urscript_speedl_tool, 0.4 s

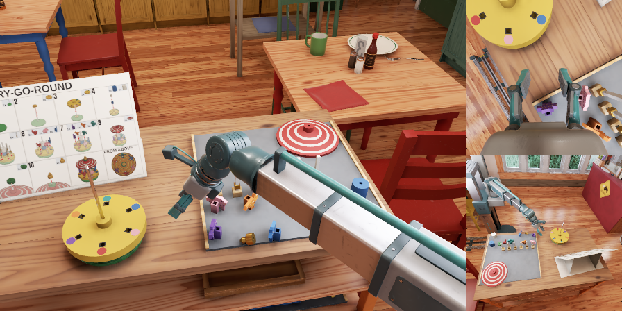R -133 695 678, -52 84 17, 31 0 95, 51. Base. Camera 1649, -1 63 78, 100 1 0

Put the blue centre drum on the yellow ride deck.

speedl(in_tool([-0.172, 0.127, -0.109, -0.01, 0.01, 0.02]), a=5)
rq_move(121)
set_base([0.000, 0.000, 0.000])
